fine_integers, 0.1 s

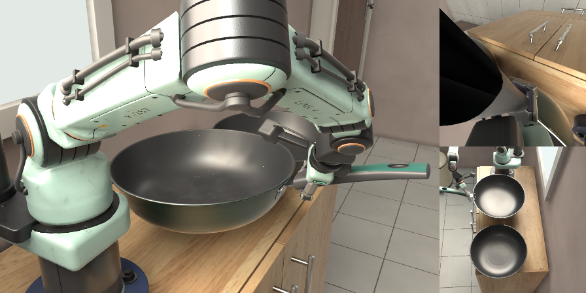R 279 -209 141, 56 40 -73, -72 -22 -66, 24. Camera -309 -375 468, 80 44 -40, 48 -88 1
27883,-20855,14064,-19975,13566,-3288,2445

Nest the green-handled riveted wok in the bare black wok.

27784,-20843,14164,-19550,13532,-2875,0
